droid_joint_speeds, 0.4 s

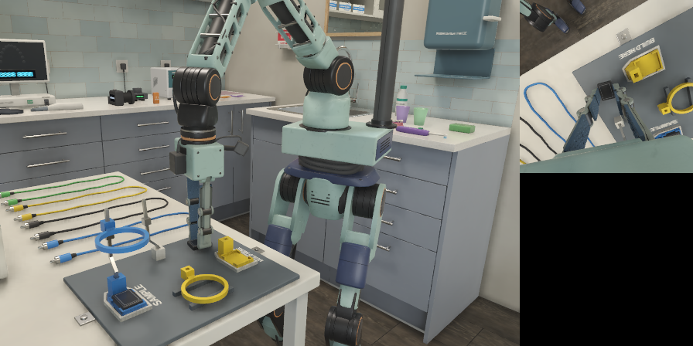R joints 18 46 19 92 -20 44 39, 569 -49 27, 0 0 -100, 50 87 0, 30. Torso joints 394. Camera 1163 403 367, -84 -46 -28, -48 88 2

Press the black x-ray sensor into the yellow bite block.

[-0.03, -0.04, -0.02, -0.02, 0.05, 0.06, 0.09, 1.00, 0.000]
